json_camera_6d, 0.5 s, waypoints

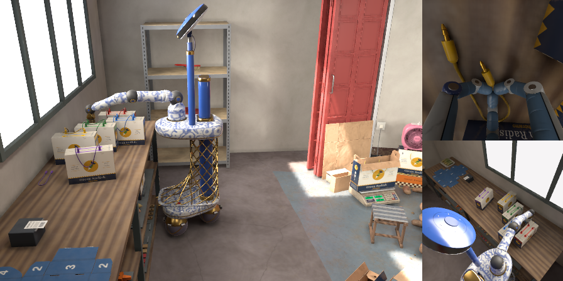R -896 14 2856, 0 97 24, 92 10 -38, 3, tips 0 -9 133, 8 6 133, -8 4 133. Base. Camera 1039, -1 -93 -36
{"arm": {"position": [-0.896, 0.014, 2.856], "rotation": [0.393, -0.221, 0.893, 0.920, 0.097, -0.381], "gripper": 0.003, "thumb": [0.000, -0.009, 0.133], "index": [0.008, 0.006, 0.133], "middle": [-0.008, 0.004, 0.133]}, "base": [0.000, 0.000, 0.000]}

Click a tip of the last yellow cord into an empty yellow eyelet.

{"arm": {"position": [-0.896, 0.012, 2.855], "rotation": [0.393, -0.221, 0.893, 0.920, 0.096, -0.381], "gripper": 0.000, "thumb": [0.000, -0.003, 0.131], "index": [0.003, 0.002, 0.130], "middle": [-0.002, 0.001, 0.130]}, "base": [0.000, -0.001, 0.000]}
